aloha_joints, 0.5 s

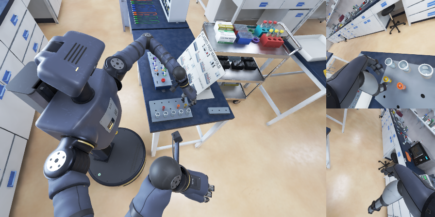R joints 105 53 -70 118 79 -98 62, 484 -201 1110, 0 0 -100, 100 0 0, 96, tips 15 -12 123, 21 106 124, 4 106 125, -13 107 122, -28 104 102. L joints 64 76 -70 123 65 -55 30, 484 284 875, 0 0 -100, -93 36 0, 29, tips 15 -25 124, 24 -69 126, 6 -69 125, -10 -40 66, -21 -39 60. Torso joints 616. Base. Camera 349 -263 1663, -1 51 -86, 98 17 9
[1.117, 1.332, -1.223, 2.139, 1.126, -0.966, 0.520, 0.30, 0.015, -0.025, 0.124, 0.024, -0.069, 0.126, 0.006, -0.069, 0.125, -0.010, -0.040, 0.066, -0.021, -0.039, 0.060, 1.831, 0.929, -1.225, 2.066, 1.384, -1.706, 1.085, 1.00, 0.015, -0.012, 0.123, 0.021, 0.106, 0.124, 0.004, 0.106, 0.125, -0.013, 0.107, 0.122, -0.028, 0.104, 0.102, 0.616, 0.000, 0.000, 0.000]

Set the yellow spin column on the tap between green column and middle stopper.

[1.080, 1.329, -1.240, 2.133, 1.080, -0.927, 0.535, 0.20, 0.015, -0.029, 0.124, 0.024, -0.063, 0.125, 0.006, -0.065, 0.125, -0.010, -0.041, 0.065, -0.021, -0.039, 0.060, 1.831, 0.929, -1.225, 2.065, 1.384, -1.706, 1.084, 1.00, 0.015, -0.012, 0.123, 0.021, 0.106, 0.124, 0.004, 0.106, 0.125, -0.013, 0.107, 0.122, -0.028, 0.104, 0.102, 0.616, 0.000, 0.000, 0.000]
